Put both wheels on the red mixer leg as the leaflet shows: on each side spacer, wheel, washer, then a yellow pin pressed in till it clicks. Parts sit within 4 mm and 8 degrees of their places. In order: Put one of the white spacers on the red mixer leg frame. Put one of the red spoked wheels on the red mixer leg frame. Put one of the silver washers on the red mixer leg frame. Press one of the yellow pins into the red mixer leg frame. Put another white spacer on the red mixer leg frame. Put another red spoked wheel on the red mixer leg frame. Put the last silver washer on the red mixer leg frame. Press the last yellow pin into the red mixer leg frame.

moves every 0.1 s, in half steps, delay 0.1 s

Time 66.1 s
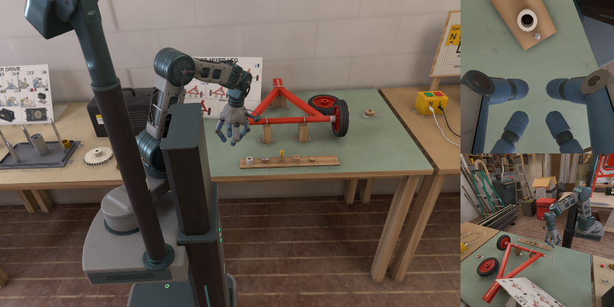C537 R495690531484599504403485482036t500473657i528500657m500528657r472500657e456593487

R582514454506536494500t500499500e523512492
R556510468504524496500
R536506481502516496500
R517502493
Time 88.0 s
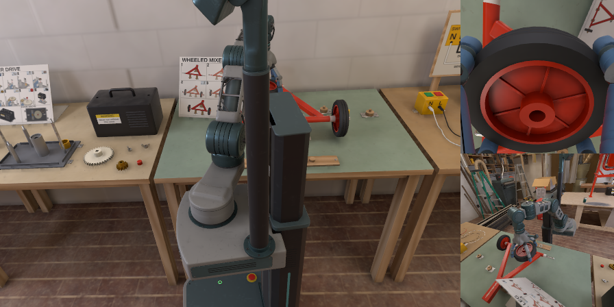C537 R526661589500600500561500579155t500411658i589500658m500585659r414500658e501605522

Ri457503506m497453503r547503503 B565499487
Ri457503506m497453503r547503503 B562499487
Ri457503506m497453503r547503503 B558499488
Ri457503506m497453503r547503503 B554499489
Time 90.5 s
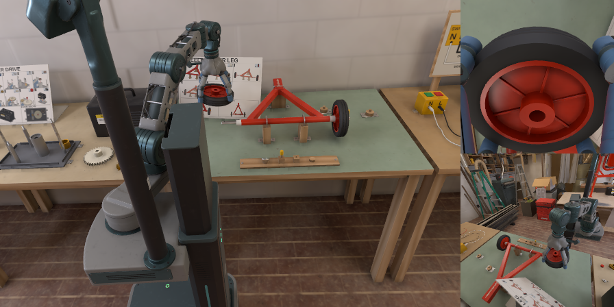C537 R478662580501600501568499574155t500411658i589500658m500586659r414500659e445604516

R502526452494458468500t499527506i459504506m496454503r547504503
R506520448485442463500t499526506i459504506m496454503r547504503
R508512450477432462500t499527505i459504506m496453502r547504502
R507508456473428464500t499527505i459504506m496452502r547504502
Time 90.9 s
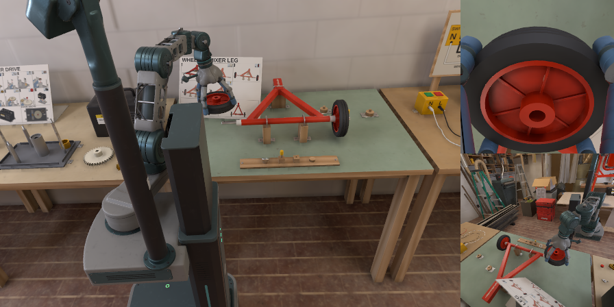C537 R479667572521598501543490590155t500411658i589500658m500586659r414500659e435596509

R507506456469428464500t499527505i460505506m496452502r547504502
R507504456467430463500t499526505i459505506m496454502r547504502
R509502461462434465500t499526505i459505506m496454502r547505502
R509498463458438467500t499526505i460505506m496453502r548505502
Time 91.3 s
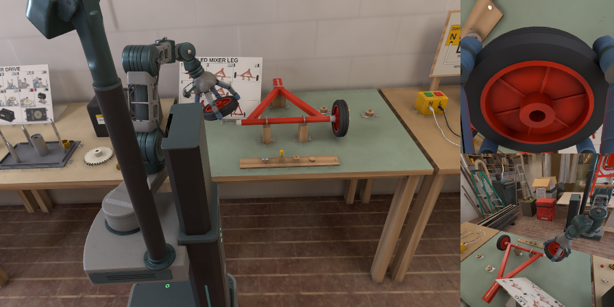C537 R481669563546589499490506599155t500412658i589500658m500586659r414500659e428592503

R509494465454442467500t499526505i460505506m496453502r548505502e482496493
R508490467450446466500t499526505i460505506m496453502r547505502e484500503
R510488469444448468500t499526505i460505506m496453502r547505502
R508486473440452468500t499526505i460505506m495453502r547505502
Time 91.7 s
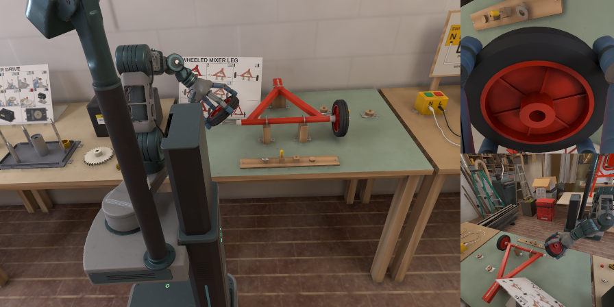C537 R484668556567574498455543578155t500412658i589500658m500586659r414500659e424591501

R506484472438456465500t499526505i460505506m495453502r548505502
R506484472439456463500t499526505i460505506m495453502r548505502
R508484473439458463500t499526505i460505506m495453502r547505502
R508484477444462468500t499526505i460505506m495453502r547505502
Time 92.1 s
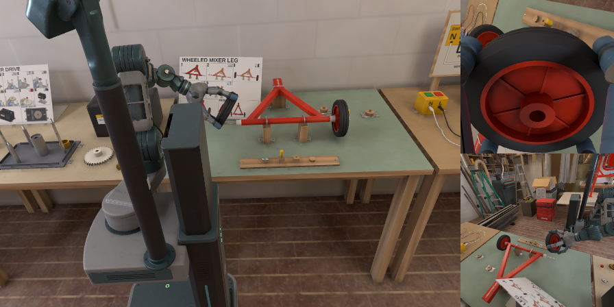C537 R486665550584554495450581532155t500412658i589500658m500586659r414500659e419592504

R508486478452468472500t499525505i460505506m495453502r547505502
R505488482465478479500t499525505i460505506m495453502r548505502
R503492488479486486500t499525505i460505506m495453502r548505502
Rt499525505i461505506m495453502r548505502
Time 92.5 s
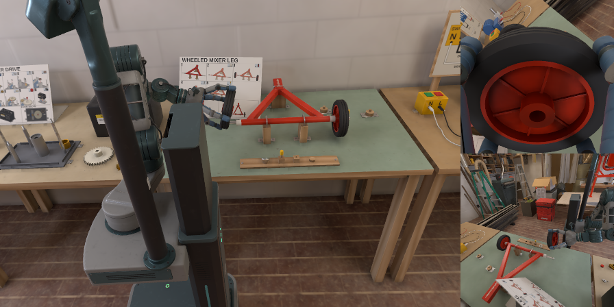C537 R488662546594535501465593489155t500412658i589500658m500586659r414500659e416593506

R498498498498498498500t499525505i461506506m495453502r548505502
Rt499525505i461506506m495453502r548505502
Rt499525505i461506506m495453502r548506502
Rt499525505i461506506m495453502r548506502
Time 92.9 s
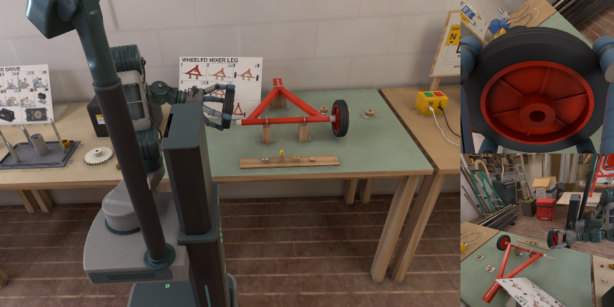C537 R488661545594533503468594485155t500412658i589500658m500586659r414500659e415593506

R490504503496500498500t499525505i461506506m495453502r548506502
R477512510488498493500t499525505i461506506m495453502r548506502
R454526523479494488500t499525505i461506506m495453502r548506502
R434540531469492484500t499525505i461506506m495453502r548506502
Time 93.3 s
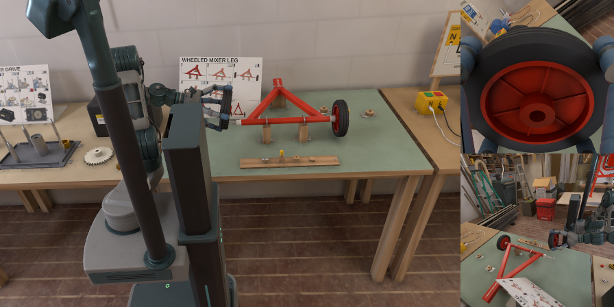C537 R485663547595530502471593479155t500412658i589500658m500586659r414500659e413595509

R425552537465492481500t499525505i461506506m495453502r548506502
R429556541467492482500t499525505i461506506m495453502r548506502
R453558543475494486500t499525505i462506506m495453502r548506502
R475560544486496493500t499525505i462506506m495453502r548506502e456572559
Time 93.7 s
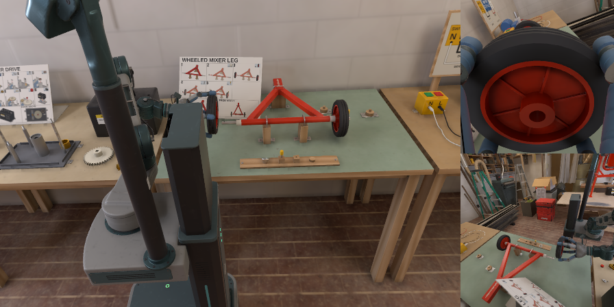C537 R470674555598518502485588455155t500412658i589500658m500586659r414500659e398609526

R493564546494498498500t499525505i462506506m495453502r548506502e472568552
R497564546t499525505i462506506m495453502r548506502e487568541
R509552539t499524505i462506506m495453502r548506502e504558530
R522538528t499524505i462506506m495453502r548506502e514540521
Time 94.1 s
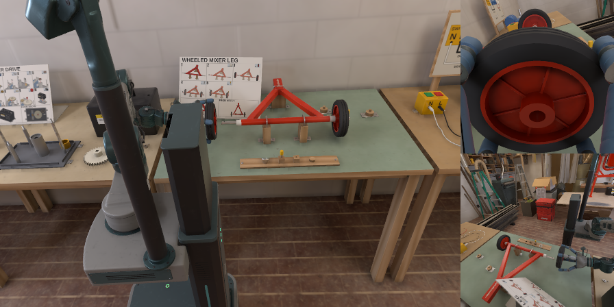C537 R469688565599516502487586451155t500412658i589500658m500586659r414500659e391625537

R525520516t499524505i462507506m495453502r548506502
R522506506t499524505i462507506m494453502r548506502
R524498500t499524505i462507506m494453502r548506502
R528496498t499524505i462507506m494453502r548507502
